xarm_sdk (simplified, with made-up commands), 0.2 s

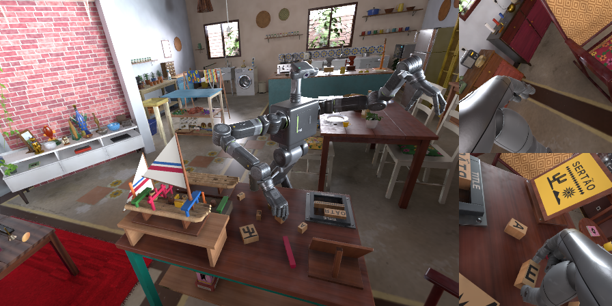R 363 -523 990, 2 0 -100, 100 -4 2, 22, tips 15 20 124, 15 71 126, 7 43 70, -10 40 62, -21 39 56. L 567 206 1343, 0 0 -100, -100 0 0, 96, tips 15 12 123, 21 -106 124, 4 -106 125, -13 -107 122, -28 -104 102. Base. Camera 891 -1081 1710, -76 47 -45, 56 82 -10
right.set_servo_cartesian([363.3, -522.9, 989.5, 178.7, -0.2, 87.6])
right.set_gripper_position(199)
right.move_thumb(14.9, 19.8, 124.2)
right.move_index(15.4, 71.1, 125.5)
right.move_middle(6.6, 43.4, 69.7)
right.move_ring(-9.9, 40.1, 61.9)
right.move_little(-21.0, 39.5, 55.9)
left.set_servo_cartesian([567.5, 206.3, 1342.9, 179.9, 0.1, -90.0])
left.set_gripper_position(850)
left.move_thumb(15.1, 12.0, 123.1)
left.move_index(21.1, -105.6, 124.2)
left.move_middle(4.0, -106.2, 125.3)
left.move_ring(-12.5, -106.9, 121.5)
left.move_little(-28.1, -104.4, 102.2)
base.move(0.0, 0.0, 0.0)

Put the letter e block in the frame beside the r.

right.set_servo_cartesian([372.2, -501.8, 1012.2, 178.7, -0.2, 101.9])
right.set_gripper_position(67)
right.move_thumb(15.2, 28.3, 123.1)
right.move_index(16.1, 62.7, 124.3)
right.move_middle(6.6, 43.4, 67.3)
right.move_ring(-9.9, 40.2, 59.0)
right.move_little(-20.5, 40.1, 53.8)
left.set_servo_cartesian([567.0, 206.6, 1343.1, 179.9, 0.0, -90.0])
base.move(-0.1, -0.1, 0.0)
